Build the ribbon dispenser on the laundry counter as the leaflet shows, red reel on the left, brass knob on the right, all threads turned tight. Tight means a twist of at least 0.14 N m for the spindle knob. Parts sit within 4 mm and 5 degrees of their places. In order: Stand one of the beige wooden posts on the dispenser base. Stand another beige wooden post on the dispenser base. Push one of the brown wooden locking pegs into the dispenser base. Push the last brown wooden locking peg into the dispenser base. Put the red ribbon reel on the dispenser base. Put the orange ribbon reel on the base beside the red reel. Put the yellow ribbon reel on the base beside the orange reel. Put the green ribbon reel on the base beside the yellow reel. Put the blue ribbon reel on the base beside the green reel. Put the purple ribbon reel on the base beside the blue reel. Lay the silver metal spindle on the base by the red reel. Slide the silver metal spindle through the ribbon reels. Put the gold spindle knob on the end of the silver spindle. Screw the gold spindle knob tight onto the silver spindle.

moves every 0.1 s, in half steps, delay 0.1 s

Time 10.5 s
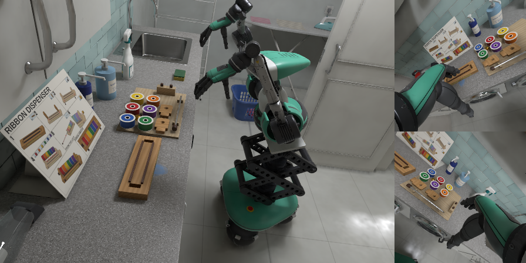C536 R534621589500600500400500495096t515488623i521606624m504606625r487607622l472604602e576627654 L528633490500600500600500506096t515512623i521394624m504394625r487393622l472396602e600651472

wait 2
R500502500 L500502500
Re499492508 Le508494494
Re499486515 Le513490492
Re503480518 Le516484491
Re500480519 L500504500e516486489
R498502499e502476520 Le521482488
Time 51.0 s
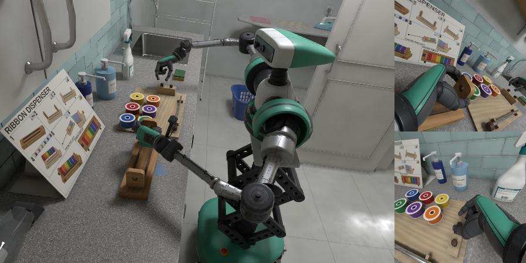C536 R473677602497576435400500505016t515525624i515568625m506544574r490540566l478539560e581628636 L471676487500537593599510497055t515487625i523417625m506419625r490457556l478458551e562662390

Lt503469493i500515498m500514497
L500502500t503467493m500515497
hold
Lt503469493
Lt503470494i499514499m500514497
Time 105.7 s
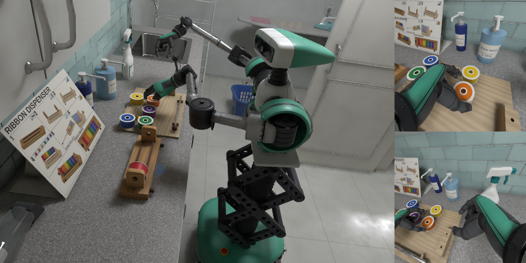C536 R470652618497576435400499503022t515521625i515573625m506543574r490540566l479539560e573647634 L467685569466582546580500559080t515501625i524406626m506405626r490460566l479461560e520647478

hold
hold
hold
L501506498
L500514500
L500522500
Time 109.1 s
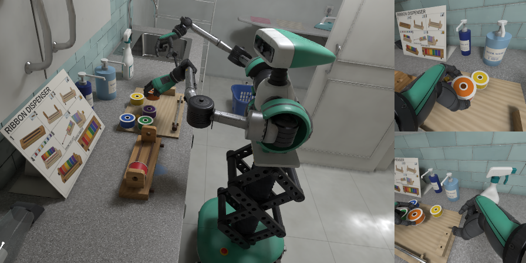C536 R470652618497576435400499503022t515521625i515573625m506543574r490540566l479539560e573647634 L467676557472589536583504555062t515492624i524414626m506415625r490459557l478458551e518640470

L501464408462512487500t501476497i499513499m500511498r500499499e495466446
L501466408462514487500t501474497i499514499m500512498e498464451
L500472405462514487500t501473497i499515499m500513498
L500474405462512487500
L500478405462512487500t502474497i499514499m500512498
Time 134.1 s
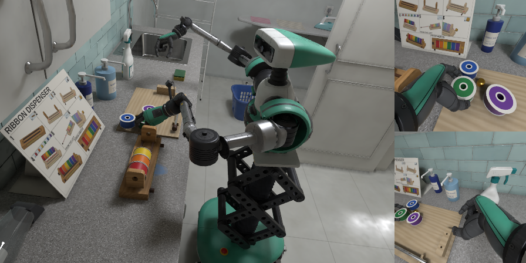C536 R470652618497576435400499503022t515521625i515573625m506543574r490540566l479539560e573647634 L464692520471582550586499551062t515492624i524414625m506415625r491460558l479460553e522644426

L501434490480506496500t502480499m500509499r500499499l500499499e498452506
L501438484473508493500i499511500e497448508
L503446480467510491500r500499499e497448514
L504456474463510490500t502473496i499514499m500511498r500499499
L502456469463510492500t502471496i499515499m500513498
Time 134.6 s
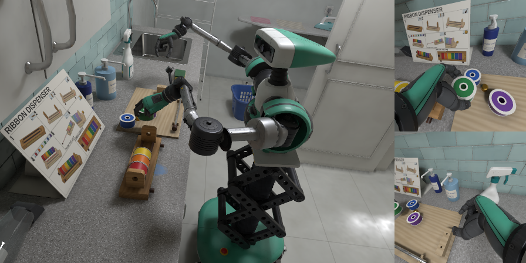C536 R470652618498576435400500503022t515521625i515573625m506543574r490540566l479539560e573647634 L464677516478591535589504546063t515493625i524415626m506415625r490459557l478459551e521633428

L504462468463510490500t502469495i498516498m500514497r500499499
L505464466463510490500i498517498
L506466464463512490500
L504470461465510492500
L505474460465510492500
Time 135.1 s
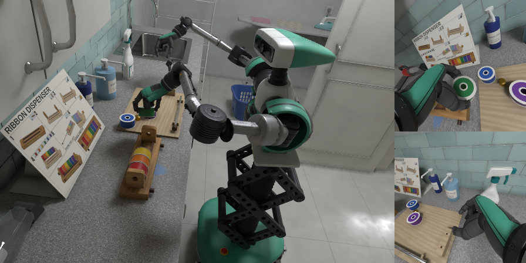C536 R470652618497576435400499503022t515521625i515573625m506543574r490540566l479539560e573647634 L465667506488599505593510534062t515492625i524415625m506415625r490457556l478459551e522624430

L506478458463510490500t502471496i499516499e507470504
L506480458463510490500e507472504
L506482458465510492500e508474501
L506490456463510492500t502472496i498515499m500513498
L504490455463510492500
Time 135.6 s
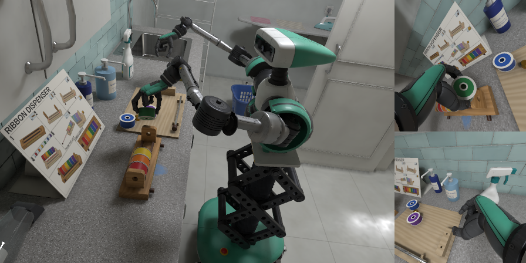C536 R470652618498576435400500503022t515521625i515573625m506543574r490540566l479539560e573647634 L467662494495596474597511522062t515492625i524415625m506415625r490457556l478459551e523617431

L507498454463510490500
L507506454465510490500
L507512454465510490500
L506522458465510492500e503494499
L504528461463510492500e504482506
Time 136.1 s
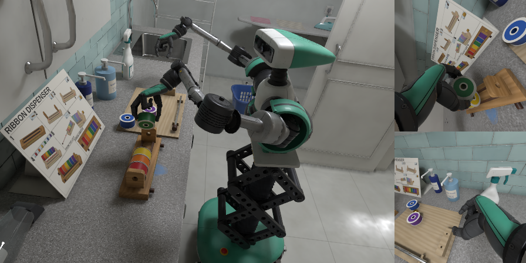C536 R470652618497576435400499503022t515521625i515573625m506543574r490540566l479539560e573647634 L469661481498584445599508509062t515492625i524415625m506415625r490457556l478459551e525615430

L503536467463510490500e502482513
L503546472465510490500e496494518
L503554478471510492500e492506518
L500558481477508494500
L501556485486504497500
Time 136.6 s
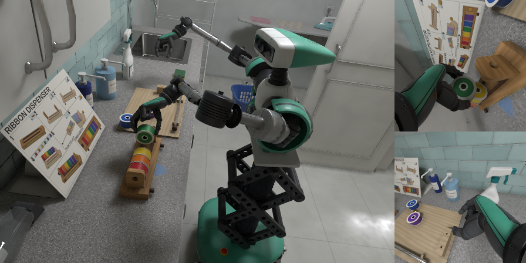C536 R470652618497576435400499503022t515521625i515573625m506543574r490540566l479539560e573647634 L470671471498563422600502499062t515492625i524415625m506415625r490457556l478459551e524613433

L500546487
L501534490
L500524494
L501512496
hold
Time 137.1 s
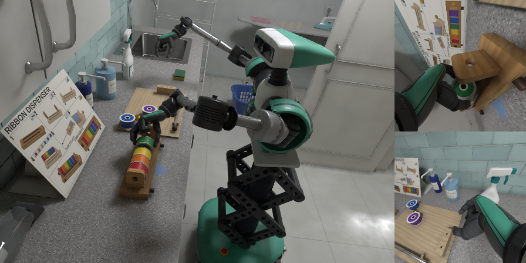C536 R470652618497576435400499503022t515521625i515573625m506543574r490540566l479539560e573647634 L469682468497558418600500497062t515492625i524414625m506415625r490457556l478459551e522618433

hold
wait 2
L501500498498500499500
L499504496
L498508493498500499500
L499510491498500499500
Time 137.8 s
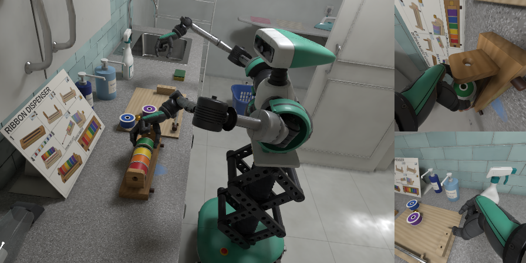C536 R470652618497576435400499503022t515521625i515573625m506543574r490540566l479539560e573647634 L469683468497557418600500497062t515492625i524414625m506415625r490457556l478459551e522618433

L500510494
L501508496
L501506498
L501504498
L500502500
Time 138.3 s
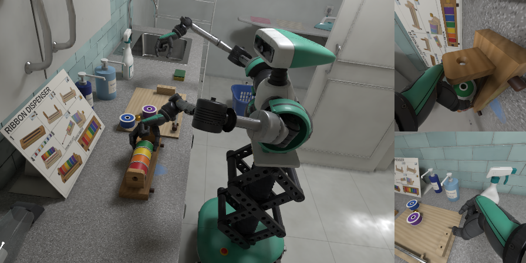C536 R470652618497576435400499503022t515521625i515573625m506543574r490540566l479539560e573647634 L469685466497556417600500497062t515492625i524414625m506415625r490457556l478459551e522619433

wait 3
Lt501486499i500508500m500507499
Lt501500500i500500501m500501500
Lt500501500i500499500m500499500
Lt500501500i500498500m500498500
Lt500501500i500498499m500498500
Lt500502500i500497500m500497500
Lt500508500i500493500m500493500r500500503l500501502
Lt500506500i500495500r500501504l500502505
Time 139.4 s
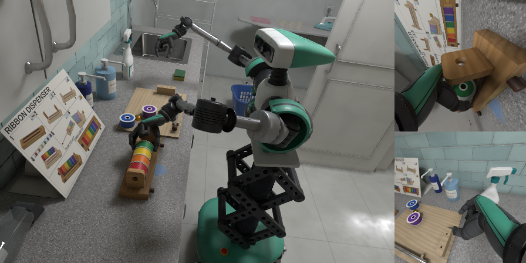C536 R470652618497576435400499503022t515521625i515573625m506543574r490540566l479539560e573647634 L469686466497556417600500497068t515495624i524411625m506412625r490457556l478459551e522619433

Lr500502507
hold
Lr500500504l500500502
Lr500500502
Lr500500502l501500502
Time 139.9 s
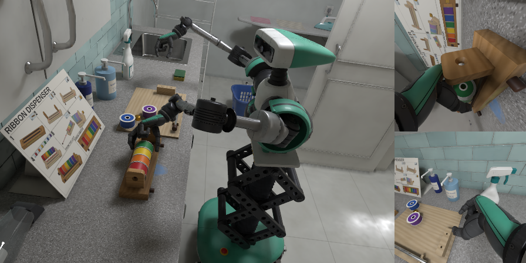C536 R470652618497576435400499503022t515521625i515573625m506543574r490540566l479539560e573647634 L469686466497556417600500497080t514501624i524406625m506406625r490459563l478461557e522619433

Lr500500502
Lr500500502l501500502
L500494500
L501484503
L499470508502500501500
L499454515506500500500e509474499
L497448522515500499500
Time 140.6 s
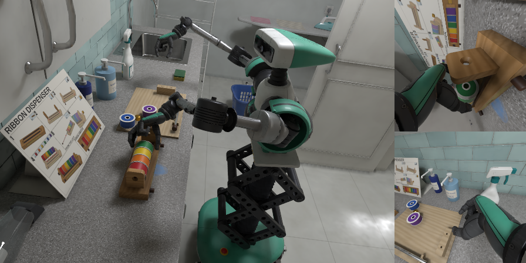C536 R470652618497576435400499503022t515521625i515573625m506543574r490540566l479539560e573647634 L469683467497557418600500496080t514501624i524406625m506406625r490459566l479461559e522618433

L493450527525500500500
L488462530534500499500
L483470532537500498500
L480478535539500498500
L479484537539500498500
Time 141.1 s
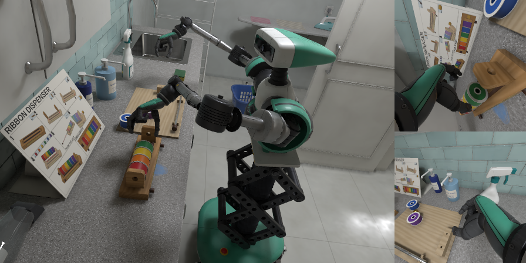C536 R470652618497576435400499503022t515521625i515573625m506543574r490540566l479539560e573647634 L467672475498574433600500497080t514501624i524406625m506406625r490459566l479461559e525614429

L479486537538500500500
L480490535538500500500e501508490
L478494535539502498500e503510486
L477496537540500499500e500516487
L479500537540500499500e500518487
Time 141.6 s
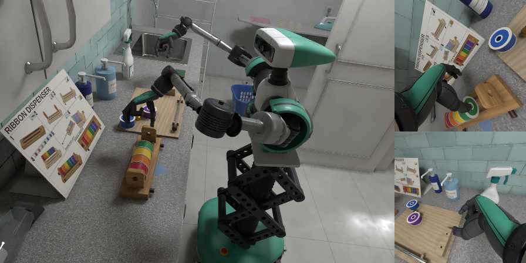C536 R470652618497576435400499503022t515521625i515573625m506543574r490540566l479539560e573647634 L461670486499592462600500496080t514501624i524406625m506406625r490459566l479461559e525617426

L478502535538500500500
L478504535539500498500
L477504537540500499500
L478508535540500499500
L478510535538500500500
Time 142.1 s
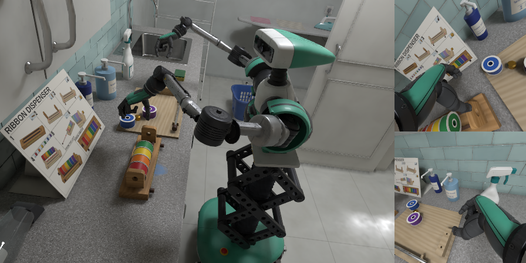C536 R470652618497576435400499503022t515521625i515573625m506543574r490540566l479539560e573647634 L455671497501600496600499497080t514501624i524406625m506406625r490459566l479461559e525623424

L478512535538500500500
L478514535540502499500
L478516535540502499500e501528490
L478518533539500498500e500530494
L478518533538500500500
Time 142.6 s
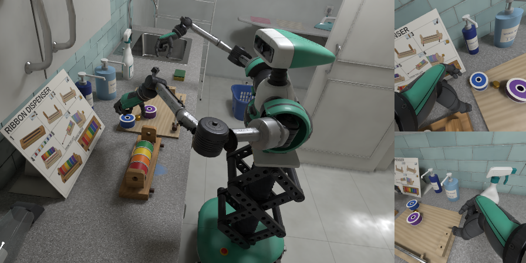C536 R470652618497576435400499503022t515521625i515573625m506543574r490540566l479539560e573647634 L449674507502595531600499496080t515501624i524406625m506406625r490459566l479461559e524631422

L479524531540500499500
L479528531539500498500
L480534529536500499500
L485536525530500499500
L490532518521498501500
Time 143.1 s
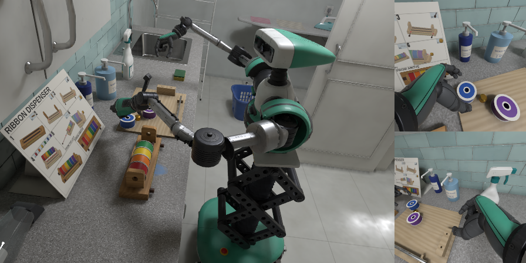C536 R470652618497576435400499503022t515521625i515573625m506543574r490540566l479539560e573647634 L444680517503580560600500495080t515501624i524406625m506406625r490459566l479461559e524642422

L494524511513498500500
L498512506
hold
hold
hold
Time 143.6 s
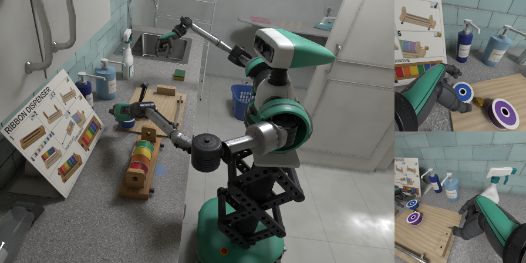C536 R470652618497576435400499503022t515521625i515573625m506543574r490540566l479539560e573647634 L442685520503573568600500496080t515501624i524406625m506406625r490459566l479461559e524647423

hold
L500506500
L500514500
L500522500499502502500
L500526500
L500528500e499504504
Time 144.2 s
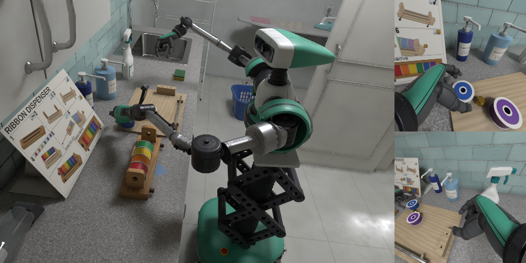C536 R470652618497576435400499503022t515521625i515573625m506543574r490540566l479539560e573647634 L442688520503573568600501495080t515501624i524406625m506406625r490459566l479461559e524648423

L502526501
L500518500
L501514498
L501506498
hold
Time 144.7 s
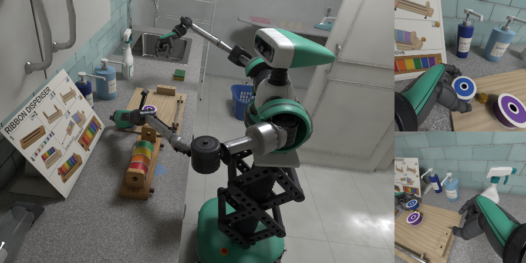C536 R470652618497576435400499503022t515521625i515573625m506543574r490540566l479539560e573647634 L442694520503573568600501495080t514501624i524406625m506406625r490459566l479461559e524650423

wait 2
Lt500495500i500506500m500506500
Lt500489500i500511500m500511500
Lt500495500i500501500m500502500
Lt501492500i499504500m500503500r500500499
Lt501483499i499509500m500507499r500500497l500500498
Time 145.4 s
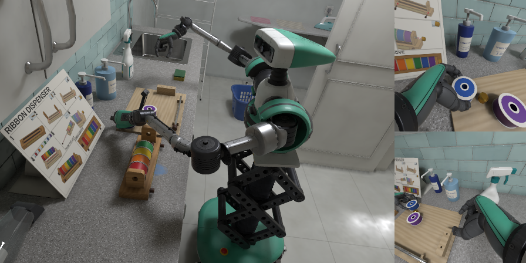C536 R470652618497576435400499503022t515521625i515573625m506543574r490540566l479539560e573647634 L442694520503573568600501495066t515495624i524413625m506414625r490459566l479461559e524650423

Lt502471497i499516499m500515498
Lt502472496i499516499r500500497l501500497
Lt502470495i499518498m500515497r500500497
Ll501499498
Lr500500497l500500498
Li498517499m500513498l500500498
L500492500t502474496i498515499m500511498r499500497l500500498
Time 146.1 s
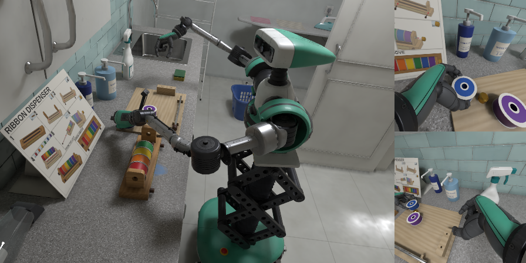C536 R470652618497576435400499503022t515521625i515573625m506543574r490540566l479539560e573647634 L442694520503573568600501495062t515492624i524414625m506416625r491459561l479460555e524650423

L500480500t502477498i499513500m500510499l500499498
L501458498496500499500t501479498i499512500m500509499r500499497l500499498
L503438497492500499500t501481498m500508499r500499498l500499498
L509426492485500501500i499511499
L515426488474500502500t502479498i499512499m500509499r500499499l500499499
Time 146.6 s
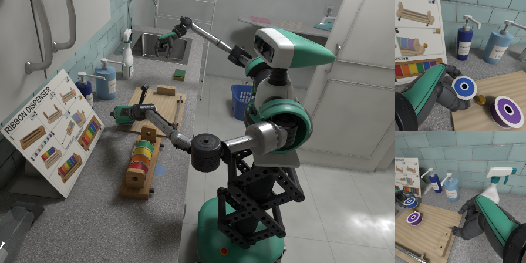C536 R470652618497576435400499503022t515521625i515573625m506543574r490540566l479539560e573647634 L442687519503575566600500496062t515492624i524414626m506415625r490459557l479459552e523646423

L518432483466500501500t502476497i499513499m500510498e496436507
L523438482461500502500r500499499
L524442479460500501500r499499499
L525446475458500501500t502477498
L527450471460500501500
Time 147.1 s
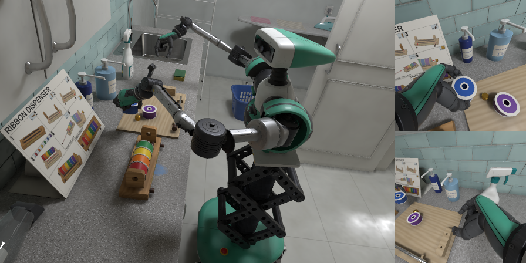C536 R470652618497576435400499503022t515521625i515573625m506543574r490540566l479539560e573647634 L447670514501591542600500496062t515492624i524414625m506415625r490458556l478458551e523632424

L529454470460502501500t502478498m500509499
L532456468460502501500
L532460467460500501500
L534464463460500501500e511450510
L534470461458500501500e511454512
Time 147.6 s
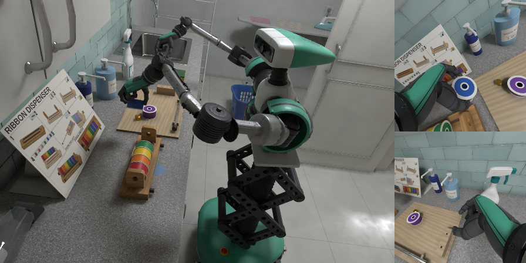C536 R470652618497576435400499503022t515521625i515573625m506543574r490540566l479539560e573647634 L454658505500600508600500496062t515492624i524414625m506415625r490457556l478458551e524620426

L535476459458500501500
L535488457460500501500
L534498454460500501500
L534512454460500501500
L530526460460500501500
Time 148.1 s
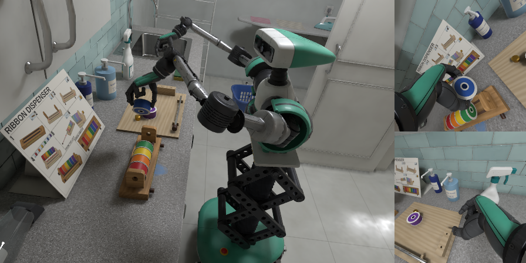C536 R470652618497576435400499503022t515521625i515573625m506543574r490540566l479539560e573647634 L463653492498596472600501496062t515492624i524414625m506415625r490457556l478458551e527611427

L525540464460500501500e499494510
L520550473460500499500e493496521
L513558479460500499500e487500532
L510566484462500500500
L507574485468500502500
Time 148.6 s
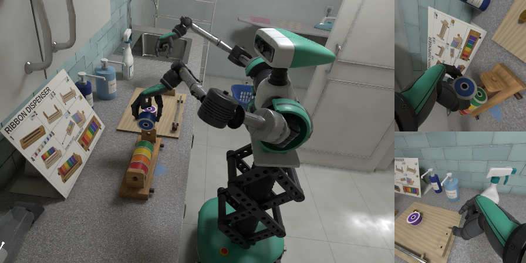C536 R470652618497576435400499503022t515521625i515573625m506543574r490540566l479539560e573647634 L469663482497580440600500495062t515492624i524414625m506415625r490457556l478458551e526610431

L504570487477500501500
L500560487487500500500
L499544489496500501500
L501530492
L502518494
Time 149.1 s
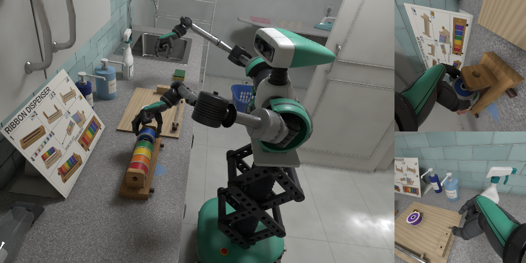C536 R470652618497576435400499503022t515521625i515573625m506543574r490540566l479539560e573647634 L470679478497568427600499495062t515492624i524414625m506415625r490457556l478458551e522616436

L501508498
hold
hold
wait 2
L501500498
L499504496
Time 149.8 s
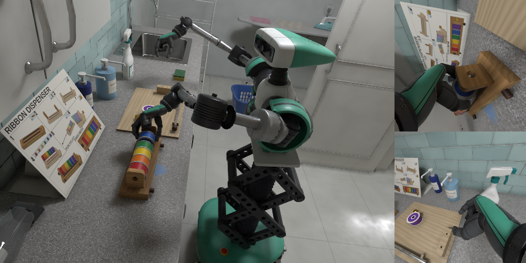C536 R470652618497576435400499503022t515521625i515573625m506543574r490540566l479539560e573647634 L470682478497568427600500495062t515492624i524414625m506415625r490457556l478458551e522617436

L498508493497500501500e500496506
L499510491496498501500e499500504
L498510493e498502506
L499508496e499502504
L501510498e498506499
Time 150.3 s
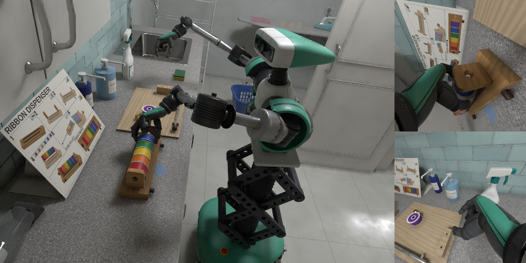C536 R470652618497576435400499503022t515521625i515573625m506543574r490540566l479539560e573647634 L469684476497566425600500496062t515492624i524414625m506415625r490457556l478458551e522617436

L501502498
L501500498
hold
hold
hold
L500500500t501488500i499506500m500505500
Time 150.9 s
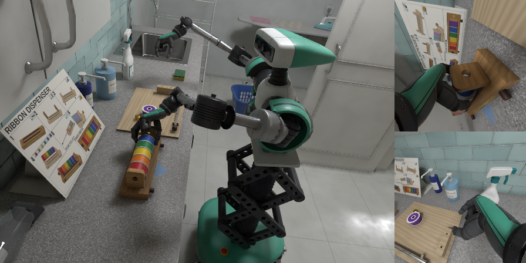C536 R470652618497576435400499503022t515521625i515573625m506543574r490540566l479539560e573647634 L470685476497566425600500496062t515492624i524414625m506416625r490457556l478458551e522618436

Lt501500500i500499500m500500501
Lt500501500m500499500
Lt500501500i500498500m500498500
Lt500501500i500498500m500498499
Lt500502500i500497500m500497500
Lt500508500i500493500m500492500r500500503l501502502
Lt500506500i500495500m500493500r500501503l501503503
Lr500502507l501502505
Lr500501504l500501503
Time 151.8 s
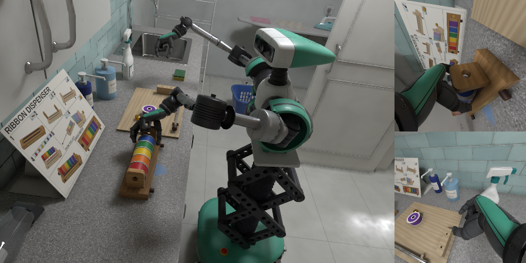C536 R470652618497576435400499503022t515521625i515573625m506543574r490540566l479539560e573647634 L470685476497566425600500496080t515501624i524406625m507406625r490458558l479461553e521618436

Li499500500l500500502
Lr500500502l500500502
Lt500499500
Lr500500502
Lr500500502l501500502
L500494500r500500502
L501484504
L501470509502500501500r500501501l500500501
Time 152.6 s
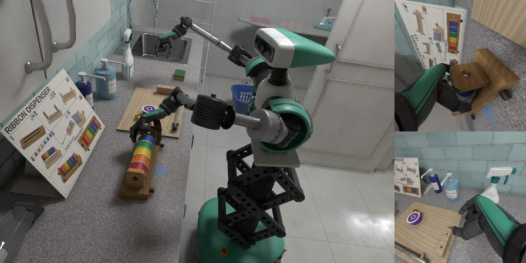C536 R470652618497576435400499503022t515521625i515573625m506543574r490540566l479539560e573647634 L469685476497566425600500496079t515500624i523406625m507406625r490459565l479461559e522618436

L501454515504500499500
L501448523513500498500
L498452531525500500500
L498462537532500498500e509488486
L497470541537500498500
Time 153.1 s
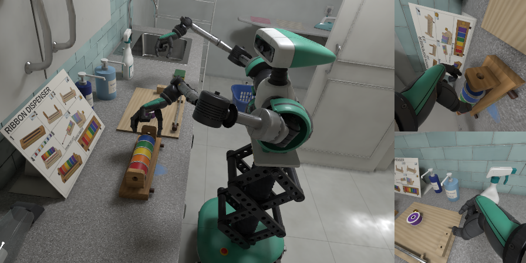C536 R470652618497576435400499503022t515521625i515573625m506543574r490540566l479539560e573647634 L469675481497573432600500496079t515500624i523406625m507406625r490460566l478461560e523615435

L496478545539500498500
L495486547538500500500
L495490547538500500500
L495492547539500498500
L495496547539500498500
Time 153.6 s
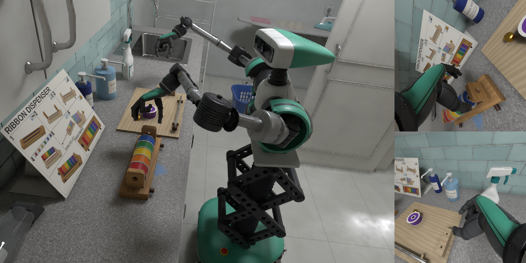C536 R470652618497576435400499503022t515521625i515573625m506543574r490540566l479539560e573647634 L468670494498592460600500496079t515500624i523406625m507406625r490460566l478461560e524615432

L497498547539500498500e499512491
L497502547539500498500
L495502547538500500500
L496508545538500500500
L496506545539500498500
